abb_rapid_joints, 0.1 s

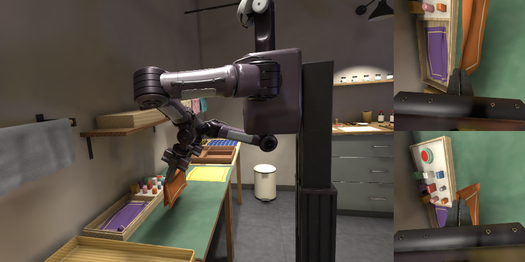R joints -8 14 -15 124 -23 -85 -47, 454 -146 173, 48 0 -88, -88 0 -48, 3. L joints 92 23 -114 114 -67 -36 88, 455 63 174, 47 0 -88, -88 0 -47, 2. Torso joints 801. Base. Camera 80 884 519, 27 -95 -17, -96 -26 -7
T_ROB_R: MoveAbsJ [-8.4,14.1,-14.7,124.2,-23.1,-84.6,-46.9], vmax, fine, tool0;
T_ROB_R: g_MoveTo 2.5;
T_ROB_L: MoveAbsJ [92.0,23.5,-114.3,114.2,-67.0,-36.0,88.3], vmax, fine, tool0;
T_ROB_L: g_MoveTo 2.3;
Set_torso [801.4];
Set_base [0.0,0.0,0.0];

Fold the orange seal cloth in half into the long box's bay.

T_ROB_R: MoveAbsJ [-0.9,23.2,-27.3,122.3,-18.2,-82.2,-36.9], vmax, fine, tool0;
T_ROB_R: g_MoveTo 3.3;
T_ROB_L: MoveAbsJ [92.6,29.6,-116.9,117.1,-62.2,-41.2,83.2], vmax, fine, tool0;
T_ROB_L: g_MoveTo 3.3;
Set_base [0.0,0.2,0.0];
